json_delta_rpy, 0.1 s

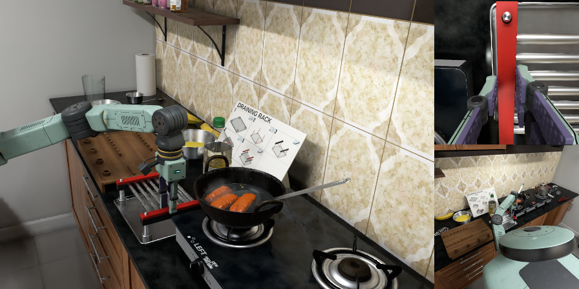R 716 -414 98, 0 0 -100, -5 100 0, 19. Base. Camera 364 -1334 699, 43 81 -39, 89 -46 4

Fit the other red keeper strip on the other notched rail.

{"arm": {"rotation": {"roll": 0.0, "pitch": 0.1, "yaw": 0.0}, "grip": 0.24}}
